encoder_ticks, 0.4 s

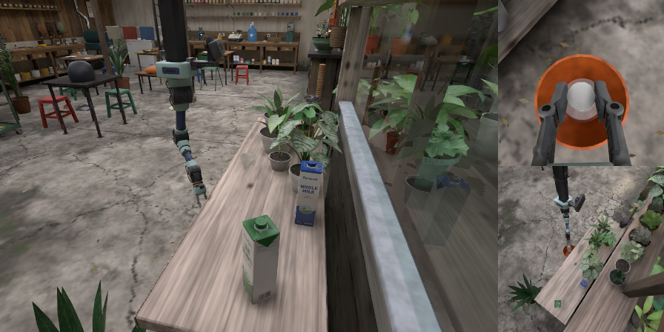R joints 51 -31 102 1 -30 -1, 173 -208 419, 42 -49 -76, -77 -64 0, 32. Torso joints 13. Base. Camera 733 -1462 1449, -19 86 -48, 98 22 1
2623,1691,3207,2058,1703,2035,32,13,0,0,2048

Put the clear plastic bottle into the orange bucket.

2627,1785,2930,2077,1882,2012,29,13,0,0,2048
